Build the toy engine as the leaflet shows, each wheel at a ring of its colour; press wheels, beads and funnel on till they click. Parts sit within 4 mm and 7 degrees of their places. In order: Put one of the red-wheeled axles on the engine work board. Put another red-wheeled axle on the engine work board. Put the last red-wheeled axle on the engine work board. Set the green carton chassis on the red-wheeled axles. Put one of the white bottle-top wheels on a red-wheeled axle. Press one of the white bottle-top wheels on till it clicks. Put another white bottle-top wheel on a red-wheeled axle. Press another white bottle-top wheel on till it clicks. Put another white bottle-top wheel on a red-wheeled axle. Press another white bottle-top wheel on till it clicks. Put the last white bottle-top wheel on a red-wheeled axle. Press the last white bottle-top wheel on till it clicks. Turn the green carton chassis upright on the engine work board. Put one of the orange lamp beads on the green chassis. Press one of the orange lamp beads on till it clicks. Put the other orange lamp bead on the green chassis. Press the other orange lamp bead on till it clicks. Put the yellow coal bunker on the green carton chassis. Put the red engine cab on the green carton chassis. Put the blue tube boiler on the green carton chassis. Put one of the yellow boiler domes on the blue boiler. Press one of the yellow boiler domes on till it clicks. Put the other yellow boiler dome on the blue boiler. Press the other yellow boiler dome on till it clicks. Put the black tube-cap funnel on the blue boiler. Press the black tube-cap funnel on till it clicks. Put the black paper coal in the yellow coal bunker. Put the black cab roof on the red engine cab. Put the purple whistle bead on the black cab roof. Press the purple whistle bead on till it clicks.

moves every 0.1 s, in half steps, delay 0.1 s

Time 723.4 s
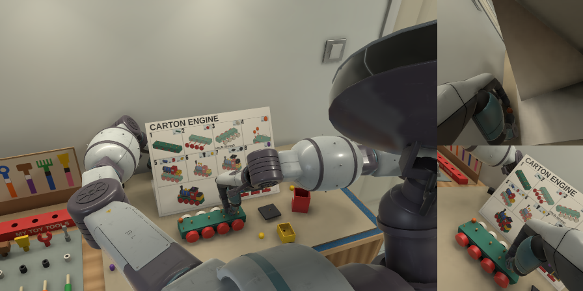C535 R510692441500600500447500585000t519547653i526561654m509554584e639642437 L454708500506600504416507447011t524464634i526419635m509446592e440637379

Rt502503499i500501500
Lt499498500i500503501
Rm500500499 Lt500496500i501505501
Ri500502500 Li501505500
Rt502503499 Lt500497500i501506500
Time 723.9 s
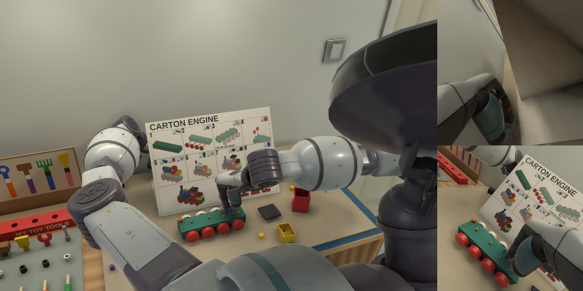C535 R510692441500600500447500585000t519547652i526561654m509554586e639642437 L454708500506600504416507447007t524461634i526423636m509446592e440637379

Ri501503500 Lt500498500i501506500
Rt502502499 Lt500498500
Lt500497500i500505500
Lt500500499i500501499
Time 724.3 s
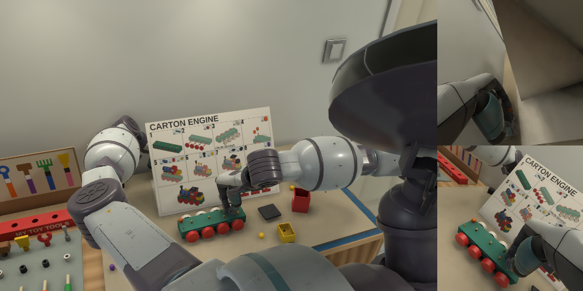C535 R510692441500600500447500585000t519546652i527561654m509554585e639642437 L454708500506600504416507447002t524459634i527428636m509446592e440637379

Lt500498498i500503498m500500498
Lt501496497i501504497m500501496
Rt502504499i500502500 L500496500
Rt502508499i500498499m500500499 L500488500t501494498i501505498m500500496
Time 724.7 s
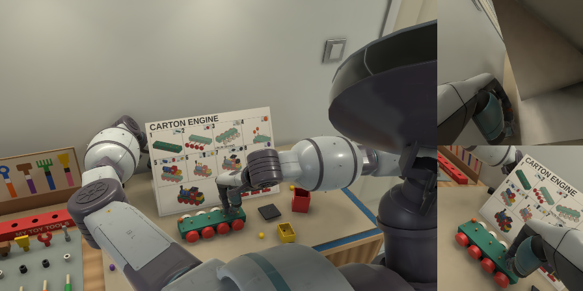C535 R510692441500600500447500585000t519546652i527561654m509554585e639642437 L454708500506600504416507447001t524459633i527430635m509446591e440637379

Rt502510498i500496498m500501497 L500472500501502502500m500500496
Rt503510498i500496498m500500496 L500452500m500500496
Ri500496498m500500496 L500430500500502500500i501505498m500500496e481464495
Rm500501497 L500412500m500500496e478454498
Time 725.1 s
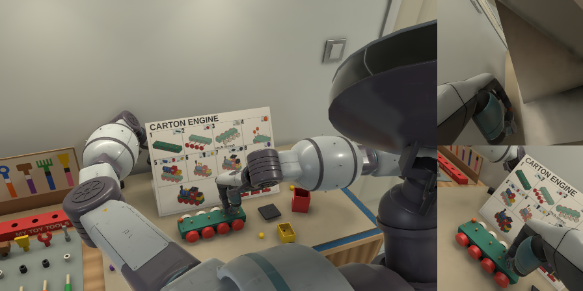C535 R510692441500600500447500585000t519547652i527560654m509555582e639642437 L454700500505600504415507448000t524458633i527430635m509446585e437633378

Rt503510497m500501498 L500396500499502498500e481448499
Ri500495498m500501498 L500390500499504498500m500500496e486448499
Ri500496498 L500386500500504500500e489444504
Rt503504499i500502500m500501498 L502386499e491444505
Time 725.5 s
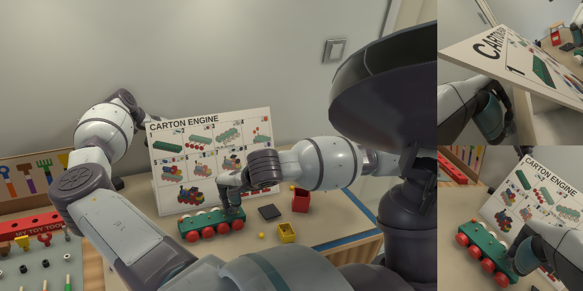C535 R510692441500600500447500585000t519547652i526560654m509556579e639642437 L454678500506600504414507449000t524458633i528430635m509446580e433622378

Rt502503500i500503501m500500502 L501384502500504500500m500498499e499444507
Rm500499504 L500386500e501444511
Rt502503499m500499505 L502388499497504499500e508444509
Rt502501499i500502500m500499504 L503392494e504444507
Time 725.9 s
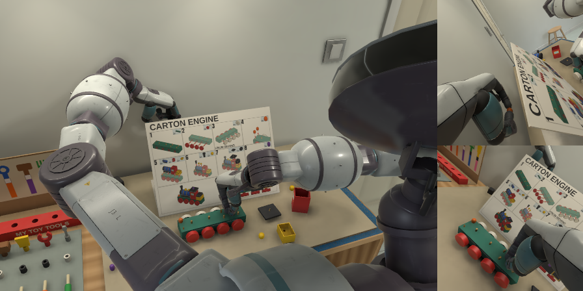C535 R510692441500600500447500585000t519547653i526562654m509556580e639642437 L454657500506600504413507451000t524458633i528430635m509444579e433613379

Ri500502500m500499504 L506404483500504500500
Rt502504499i500500499 L510422465500504500500
Rt503508498i501497498m500500501 L515446441
Rt503510498i501495498m500501497 L521468419499502498500e435498431
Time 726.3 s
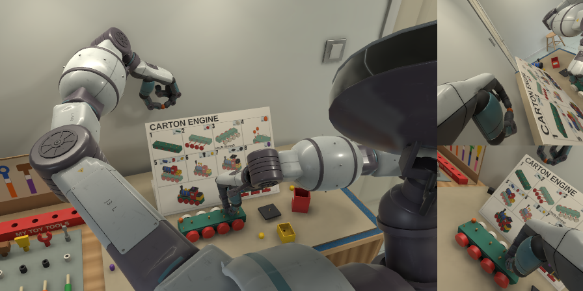C535 R510692442500600500447500585000t519547652i527561654m509554585e639642437 L456636496505600504412507453000t524458633i528430635m509444579e430603377

Ri500495498m500500496 L525486406499504498500e431506419
Rt503510498m500500496 L530496395499504498500e433510414
Rm500500497 L532502390499504498500e437516409
Rt503508498i500497499 L533502387499504498500e443514408
